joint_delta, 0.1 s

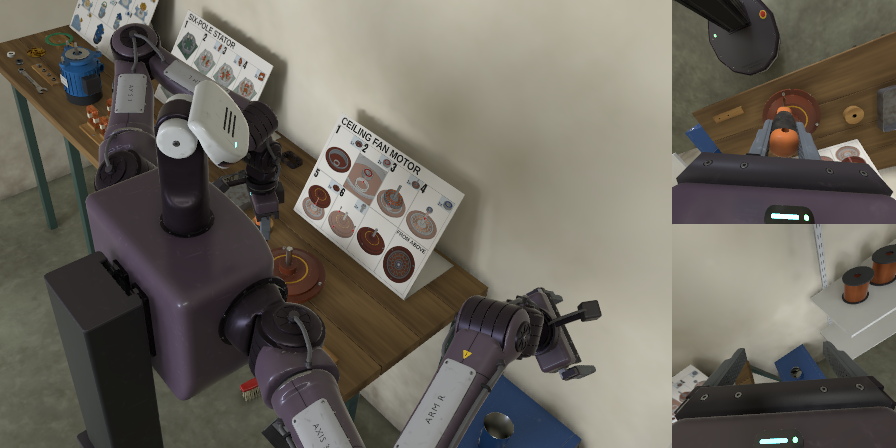R joints 81 112 -53 127 -60 -3 -39, 464 -461 426, 81 -9 -57, -34 -88 -33, 110. L joints 126 55 -117 137 -76 14 145, 345 193 227, 4 -1 -100, 41 91 0, 31. Torso joints 820. Base. Camera -334 -700 1266, 53 52 -67, 75 -65 9

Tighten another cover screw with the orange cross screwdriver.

R500499501500499500500500 L500500481510515484506490 B500500500
